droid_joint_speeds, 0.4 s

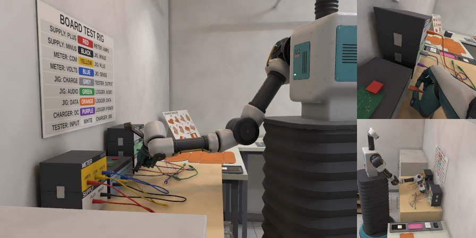R joints 29 -5 57 -51 -82 124, 562 -316 902, 40 -18 -90, -31 -95 4, 2, tips 18 34 106, 19 57 108, 6 45 63, -10 43 56, -22 42 51. Torso joints 449. Base. Camera 604 843 1198, -18 -98 -8, -98 18 -1

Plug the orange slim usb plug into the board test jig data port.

[0.15, 0.02, -0.12, 0.14, -0.17, -0.18, 1.00, 0.000, 0.000, 0.000, 0.000, 0.000, 0.000, 0.000, 0.000, 0.000, 0.000, 0.000, 0.000, 0.000, 0.000, 0.000, 0.000, 0.000, 0.000, 0.000]
